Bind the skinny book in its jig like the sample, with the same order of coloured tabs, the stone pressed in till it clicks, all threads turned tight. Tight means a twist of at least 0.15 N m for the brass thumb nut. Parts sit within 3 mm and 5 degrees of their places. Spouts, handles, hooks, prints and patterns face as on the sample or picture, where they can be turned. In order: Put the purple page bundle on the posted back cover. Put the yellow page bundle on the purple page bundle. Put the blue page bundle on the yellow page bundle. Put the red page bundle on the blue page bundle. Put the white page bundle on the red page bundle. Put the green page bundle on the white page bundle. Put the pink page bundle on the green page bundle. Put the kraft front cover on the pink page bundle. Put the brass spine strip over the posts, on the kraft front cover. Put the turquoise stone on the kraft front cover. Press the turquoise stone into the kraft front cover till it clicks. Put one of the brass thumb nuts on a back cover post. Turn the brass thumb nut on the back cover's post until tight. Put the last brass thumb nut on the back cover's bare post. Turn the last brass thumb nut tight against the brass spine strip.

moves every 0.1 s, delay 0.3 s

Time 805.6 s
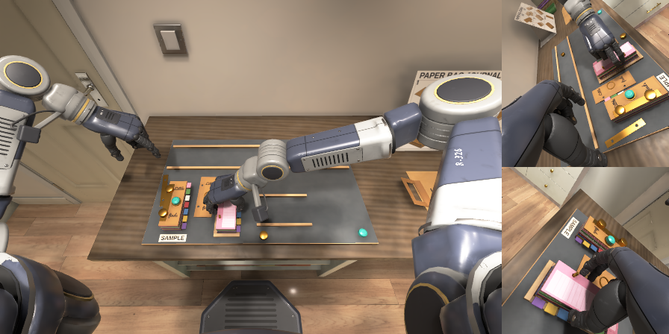C554 R483634310499600500400499500054t515512624i524581625m506581626r490542557l478542552e581552312 L427603333500600500400500491050t515499624i515410624m506456574r490459566l479461559e383586269 E500554

Ri500502500l501497504 Lt501488488i501509493
Rt500499500r501497504l501499505 Lt500494495i500503499
Rm501500500r501498504 Lt500497498i500503500
Rl500501503 Li500501500
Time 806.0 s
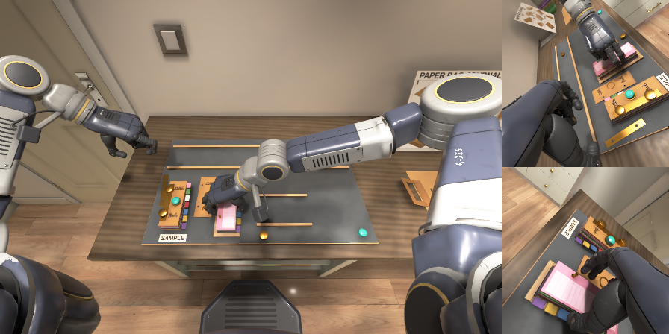C554 R483634310499600500400499500063t515508624i524585625m506585626r490541560l478540554e581552312 L427603333500600500400500491031t516486610i516424608m506456574r490459566l479461559e383586269 E500554

Rr500500502l500500502 Lt500497499i500503499m500500498r500500498l500500499
Lt501500500i500501500m501500500r500501500l500501500
Rr499501501 Lt500498500i500503500m500500499r500500499l500500499
R501499499r500501501 Lt500501500i500501500m500500501r500500501l500500501
Rr500501501e499497500 Lt500499500i500499500
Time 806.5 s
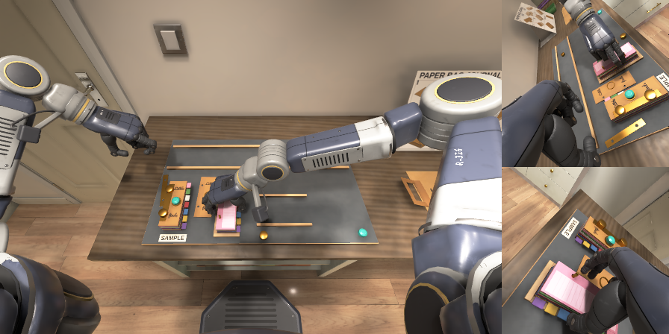C554 R483634310499600500400499500063t515508624i524586625m507586626r491539564l478539559e581552312 L427603333500600500400500491022t516480606i517428607m506456573r490459565l479461559e383586269 E500554

R501494499
R501486499
R506476501 L505501498500496500500
R516467504e519487489 L512505497500489500500
R530467509500501500500 L521511495500479500500
